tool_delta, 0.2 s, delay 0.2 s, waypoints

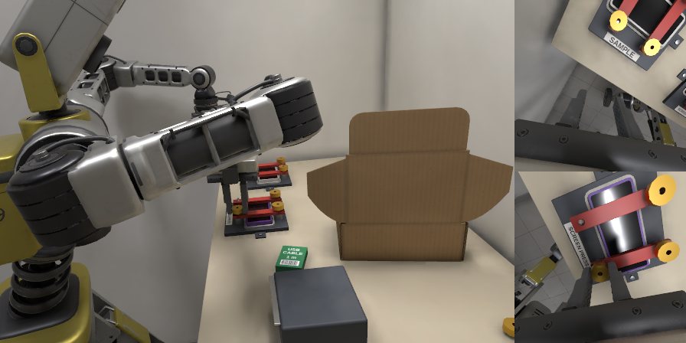R -79 372 766, 0 100 0, 100 0 -7, 25. L -160 311 1050, 0 100 0, 38 0 -93, 42. Base. Camera 423, -3 35 94, 100 9 0

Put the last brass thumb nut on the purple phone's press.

R501500500500500611491 L499499500 B500500500
